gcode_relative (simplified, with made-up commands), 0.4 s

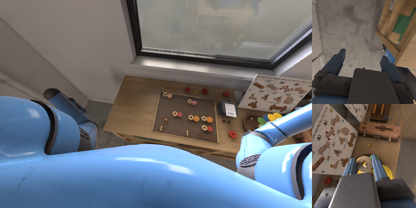R 441 -773 1169, 25 -62 -74, -92 -38 0, 42. L 341 659 917, 0 0 -100, 0 -100 0, 94. Base. Camera 95 10 1650, 47 7 -88, 15 -99 0

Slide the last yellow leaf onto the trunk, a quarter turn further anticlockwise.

T1 G91 G1 X0.2 Y-0.2 Z-43.9 A0.0 B0.0 C0.0 S32.2
